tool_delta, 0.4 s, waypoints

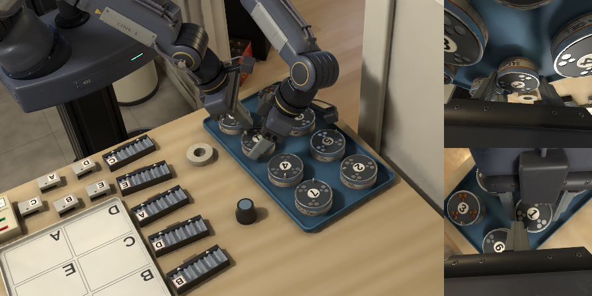R -47 894 959, 41 91 1, -14 7 -99, 0. L -25 920 927, -51 85 11, -22 0 -98, 69. Camera 1749, -8 71 70, 99 11 0

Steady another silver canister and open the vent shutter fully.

R495514501505499488500 L500500501500500500492
